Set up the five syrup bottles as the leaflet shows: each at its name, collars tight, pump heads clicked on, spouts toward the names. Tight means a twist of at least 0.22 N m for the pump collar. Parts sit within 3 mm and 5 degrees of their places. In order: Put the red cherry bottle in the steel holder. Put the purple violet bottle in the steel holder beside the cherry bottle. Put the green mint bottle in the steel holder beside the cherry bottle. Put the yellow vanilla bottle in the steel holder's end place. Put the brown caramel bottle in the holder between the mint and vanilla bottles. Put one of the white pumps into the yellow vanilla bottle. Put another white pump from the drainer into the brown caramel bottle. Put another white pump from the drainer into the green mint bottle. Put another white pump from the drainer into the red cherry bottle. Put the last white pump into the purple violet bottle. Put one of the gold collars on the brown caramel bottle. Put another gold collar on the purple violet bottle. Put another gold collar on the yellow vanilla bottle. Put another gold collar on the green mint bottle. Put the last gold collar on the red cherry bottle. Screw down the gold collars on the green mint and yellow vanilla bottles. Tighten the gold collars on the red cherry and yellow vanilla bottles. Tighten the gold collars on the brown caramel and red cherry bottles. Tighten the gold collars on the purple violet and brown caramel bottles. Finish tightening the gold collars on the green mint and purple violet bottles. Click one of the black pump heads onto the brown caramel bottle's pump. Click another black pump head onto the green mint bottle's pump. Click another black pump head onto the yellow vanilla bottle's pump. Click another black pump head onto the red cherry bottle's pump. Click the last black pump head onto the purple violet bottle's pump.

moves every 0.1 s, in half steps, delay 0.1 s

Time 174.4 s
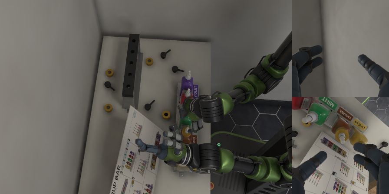C565 R535809369488599490558499419048t500467646i512532647m488531646e614794408 L501713318453412501412547503063t500541646i512460647m488460646e619794314

R467484599500504508500
R465522613500514496500
R462546620499520486500
R462560622497522478500
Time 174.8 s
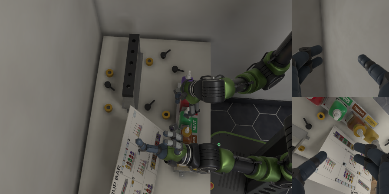C565 R529807385484598490557501418048t500467646i512532647m488531646e614794412 L500713318453412501412547503063t500541646i512460647m488460646e619794314

R462568622497520478500
R462570620497516484500
R465572619496510492500
R465572619498504500500
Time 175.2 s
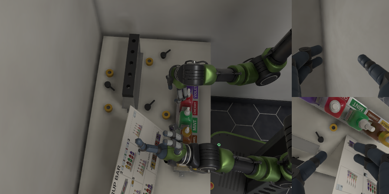C565 R522818406495599489547492412048t500467646i512532647m488531646e611794416 L500713318453412501412547503063t500541646i512460647m488460646e619794314

R465576617498502506500
R465576617500500508500
R465578615500502508500
R463578614502502508500
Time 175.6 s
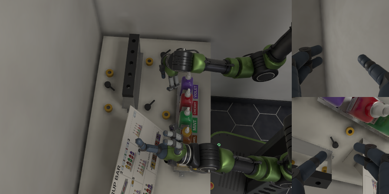C565 R516831425493599487546491412048t500467646i512532647m488531646e612794421 L501713318453412501412547503063t500541646i512460647m488460646e619794314

R463578614502506508500
R463576614502510506500
R465576615502516504500
R463576612504520504500
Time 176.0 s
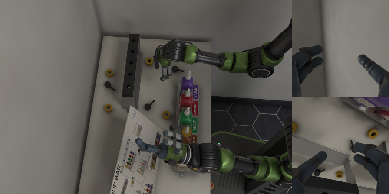C565 R510845445490599487543492410048t500467646i512532647m488531646e607793425 L500713318453412501412547503063t500541646i512460647m488460646e619794314

R463578612504520502500
R463578612504520502500
R465576609504518502500
R467574603504518502500
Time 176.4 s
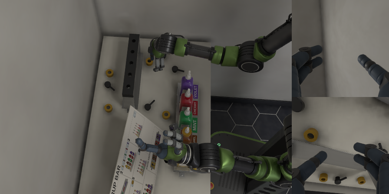C565 R503858464488599489532493406048t500467646i512532647m488531646e596789431 L501713318453412501412547503063t500541646i512460647m488460646e619794314

R474564583502514502500
R481550559502510502500
R491530532
R495514514
